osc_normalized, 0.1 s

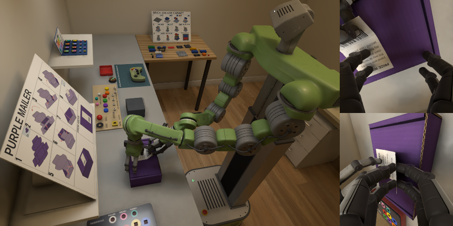R 535 -19 881, 68 0 -73, -73 0 -68, 0, tips 19 -6 145, 18 4 146, -18 5 146, -18 -6 146. L 621 28 872, 0 3 -100, 43 90 3, 95, tips 18 55 147, 18 -56 147, -18 -55 147, -18 55 147. Base. Camera 697 627 1767, -25 -69 -68, -96 25 11

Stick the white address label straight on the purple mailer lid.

[0.000, 0.000, 0.000, 0.000, 0.000, 0.000, 1.00, 0.000, 0.000, 0.000, 0.000, 0.000, 0.000, 0.000, 0.000, 0.000, 0.000, 0.000, 0.000, -0.001, 0.006, -0.016, 0.000, 0.000, 0.000, -0.51, 0.000, 0.000, 0.000, 0.000, 0.000, 0.000, 0.000, 0.000, 0.000, 0.000, 0.000, 0.000, 0.000, 0.000, 0.000]
